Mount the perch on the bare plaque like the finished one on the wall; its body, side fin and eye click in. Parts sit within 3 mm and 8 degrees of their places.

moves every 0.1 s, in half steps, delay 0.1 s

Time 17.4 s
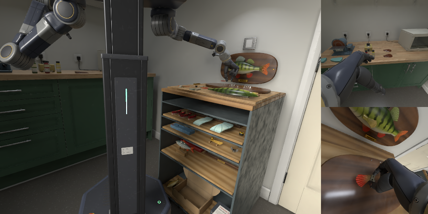C515 R622519521500600500598500521009t515531624i515565625m506545563r490543556l478542551e527445535 L351462503523576560580521444096t515512623i521394624m504394625r487393622l472396602e343497424

R552498462500568500500
R552498462500570500500
R553500461500572500500e549554470
R550502461501568498500e559538462
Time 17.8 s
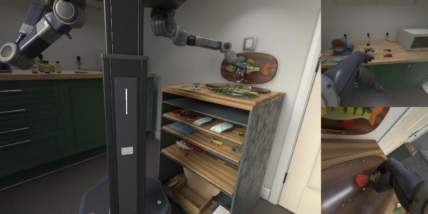C515 R634519513500600499595500469009t515531624i515565625m506545563r490543556l478542551e533456532 L351462504523576560580521444096t515512623i521394624m504394625r487393622l472396602e343497424

R546504464501562498500e562528455
R533508472501546498500e551520460
R518512481500528500500e536510471
R508508491500514500500
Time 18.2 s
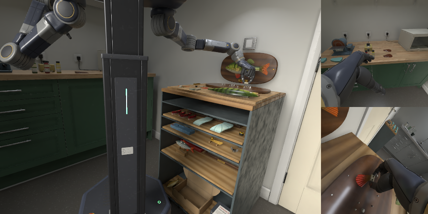C515 R644520506500600499573499431009t515531624i515565625m506545563r490543556l478542551e546463523 L351461503523576560580521444096t515512623i521394624m504394625r487393622l472396602e343497424

R502502497501506498500
hold
hold
hold
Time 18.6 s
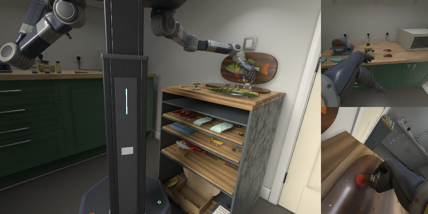C515 R645522505500600499568499426009t515531624i515565625m506545563r490543556l478542551e548463521 L351461504523576560580521444096t515512623i521394624m504394625r487393622l472396602e343497424

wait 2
R500500500500502500500
R500504500
R499504497
R499504497
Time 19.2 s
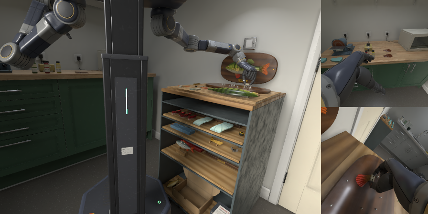C515 R645522506500600499567499426009t515531624i515565625m506545563r490543556l478542551e548464521 L351461504523576560580521444096t515512623i521394624m504394625r487393622l472396602e343497424

R498508499
R498512499
R501512498
R501510498
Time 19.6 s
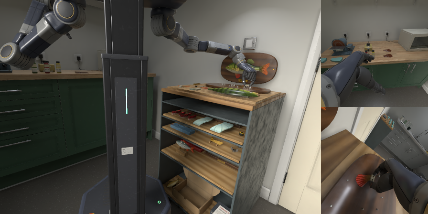C515 R645524506500600499567499426009t515531624i515565625m506545563r490543556l478542551e548465521 L351461504523576560580521444096t515512623i521394624m504394625r487393622l472396602e343497424

R499506497
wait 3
Rt500506498i501493498
Rt501500500i500499500
Rt500498500i500502500
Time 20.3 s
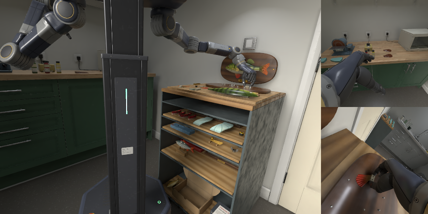C515 R645526506500600499567499426009t515531624i515565625m506545563r490543556l478542551e549466520 L351462503523576560580521444096t515512623i521394624m504394625r487393622l472396602e343497424

Rt500497500i500503500
Rt500497500i500504500
Rt500497500
Rt500497500
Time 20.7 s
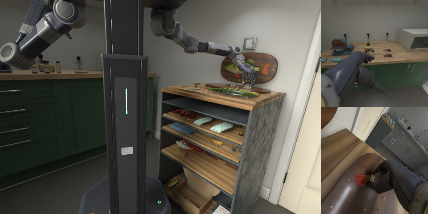C515 R645526505500600499567499426012t515529624i515567625m506545563r490543556l478542551e549466520 L351462503523576560580521444096t515512623i521394624m504394625r487393622l472396602e343497424

Rt500497500
R498492499
R498476496i500502500
R488464482498506503500t500493500i500505500m500499505r500499502l500500502
